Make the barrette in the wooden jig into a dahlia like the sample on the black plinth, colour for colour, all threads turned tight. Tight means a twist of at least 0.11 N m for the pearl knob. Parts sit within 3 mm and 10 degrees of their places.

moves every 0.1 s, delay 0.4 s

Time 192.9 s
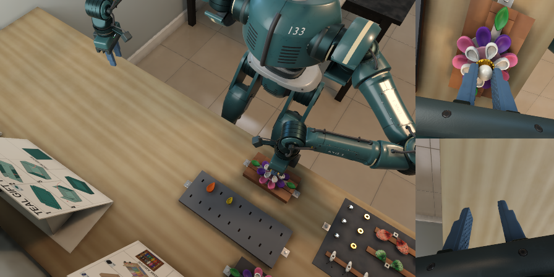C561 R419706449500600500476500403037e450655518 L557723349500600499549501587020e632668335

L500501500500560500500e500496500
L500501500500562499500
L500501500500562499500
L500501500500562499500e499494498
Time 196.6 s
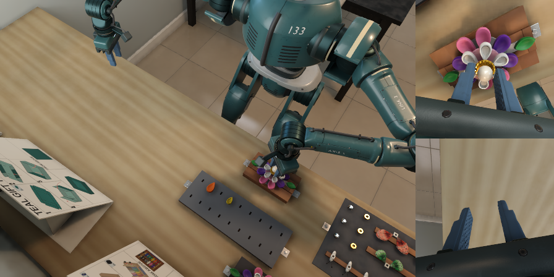C561 R419706449500600500476500403037e450654518 L557723349500600500457500590028e631661334

L500500500500439500500
L500500500500438500500e501502500
L500500500500438501500
L500500500500438501500
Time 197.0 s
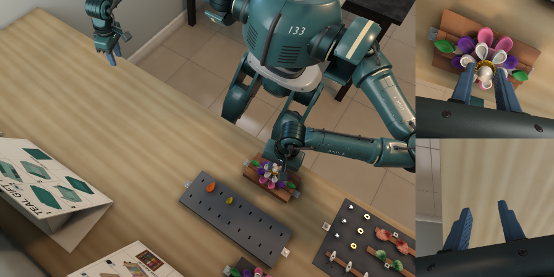C561 R419706449500600500476500403037e450654518 L557723349500600499403500524028e631662334

L500500500501439500500
L500500500501439500500e499501500
L500500500500438500500
L500500500500438500500
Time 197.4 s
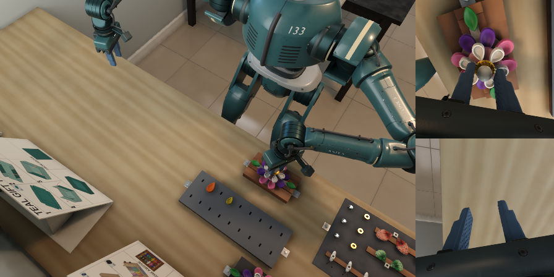C561 R419706449500600500476500403037e450654518 L557723349500600499414500449028e631662334

L500500501501438500500
L500500500501438500500e501500500
L500500500500438500500
L500500500500439500500
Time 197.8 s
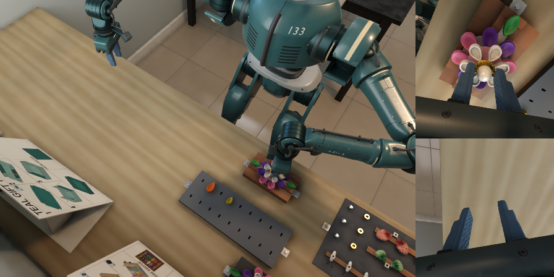C561 R419706449500600500476500403037e450655518 L557723349500600499495499400028e631664334

L500500500500439500500
L500500500500438500500
L500500500500438500500
L500500500500438501500e500502501
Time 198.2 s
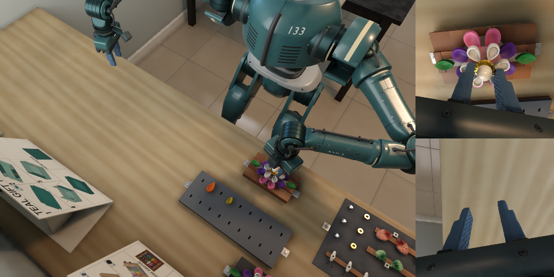C561 R419705449500600500476500403037e450654518 L557723349500600499567500425028e631664334

L500500500500439501500
L500500500500440501500
L500500500500449500500
L500500500500462500482
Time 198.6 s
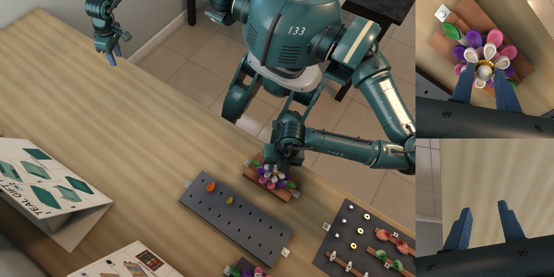C561 R419706449500600500476500403037e450654518 L557723349501600499600500504028e631667334

L500500500500479500500
L500500500500492500500
hold
hold
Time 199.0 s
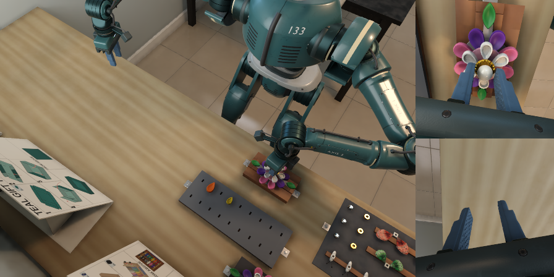C561 R419706449500600500476500403037e450654518 L557723349500600499565500576028e631668335

hold
L500500500500514500500e500495499
L500500500500529500500
L500500500500544500500
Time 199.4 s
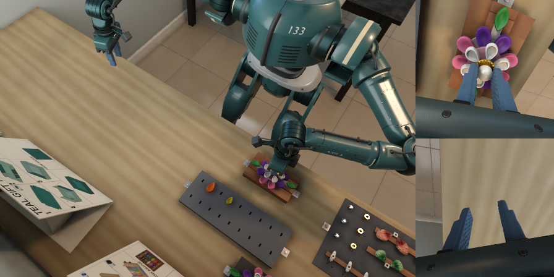C561 R419706449500600500476500403037e450654518 L557723349500600499549501587020e631669335

L500501500500555500500
L500501500500561500500
L500501500500562499500e498496499
L500501500500562499500
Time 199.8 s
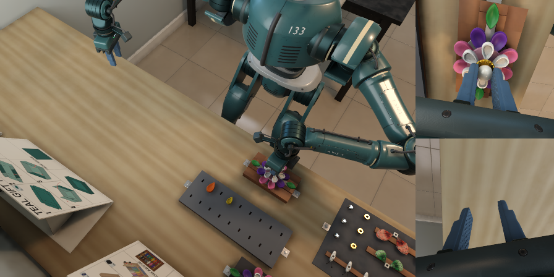C561 R419706449500600500476500403037e450654518 L557723349500600499577501564020e631667335

L500501500500562499500
L500501500500561500500
L501501500499561500500e501494499
L500501500499562500500
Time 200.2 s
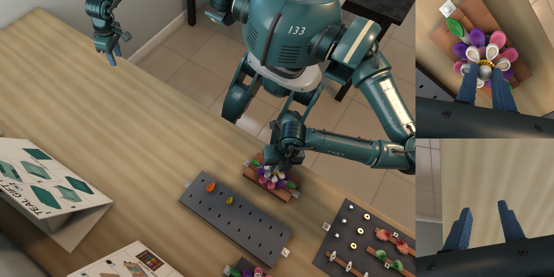C561 R419705449500600500476500403037e450654518 L557723349500600500600500493020e631667335

L500501500499562499500
L500501500499562499500
L500501500499562499500
L500501500499562500500e500494499
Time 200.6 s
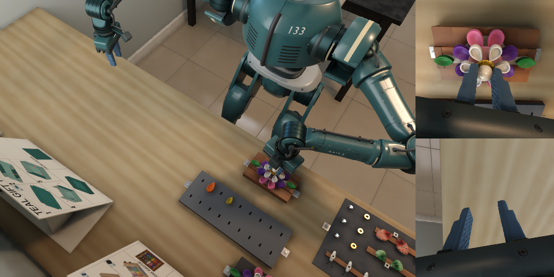C561 R419706449500600500476500403037e450655518 L557723349499600500548500413020e632664334

L500501500499562500500
L500501499499561500500
L500501499499561500500
L500501499499562500500
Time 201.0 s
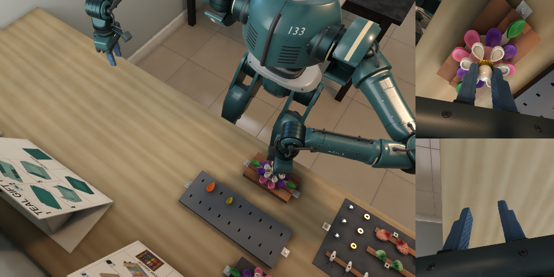C561 R419706449500600500476500403037e450655518 L557723349500600500473500404020e631664334

L500501500499562500500
L500501500500562500500e500494499
L500501500500562500500
L500501500500562501500
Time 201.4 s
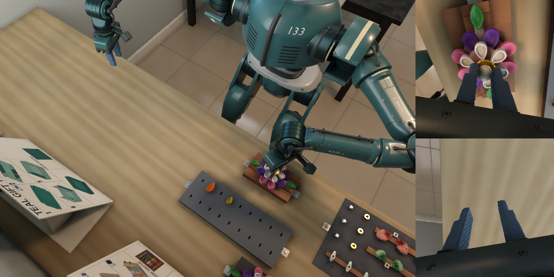C561 R419706449500600500476500403037e450655518 L557723349500600500409500459020e631662334

L500501500500562501500
L500501500500562500500
L500501500500560500500e500497500
L500501500500551500500
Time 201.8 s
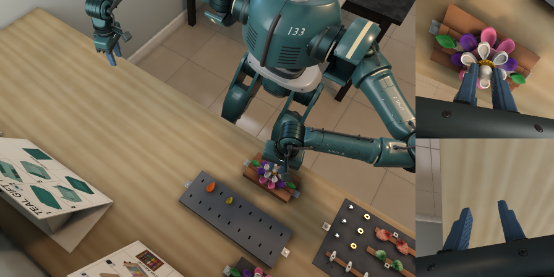C561 R419706449500600500476500403037e450655518 L557723349500600500416501554020e631661333

L500501500500538500510
L500501500500521500508
L500501500500508500500
L500500500
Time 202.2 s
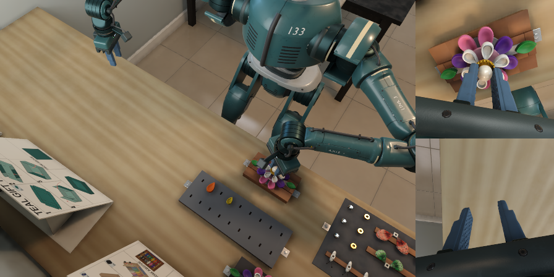C561 R419705449500600500476500403037e450655518 L557723349500600499476501597020e631660333

hold
hold
L500499500500486500500
L500500500500471500500
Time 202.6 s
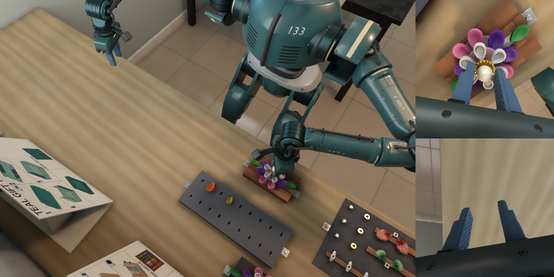C561 R419706449500600500476500403037e450654518 L557723349500600500502500600028e631660333

L500500500500456500500e499500500
L500500500500445500500
L500500500500440501500
L500500500500438500500
L500500500500438500500e500502500
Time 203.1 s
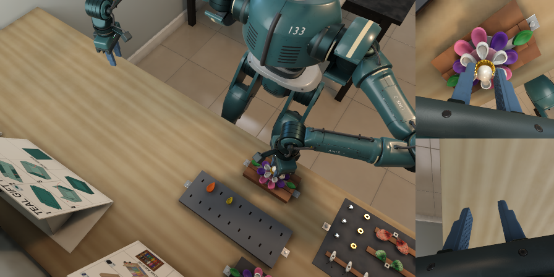C561 R419706449500600500476500403037e450654518 L557723349500600500483500599028e631660333

L500500500500439500500
L500500500500439500500
L500500500500438500500e500502500
L500500499500438500500
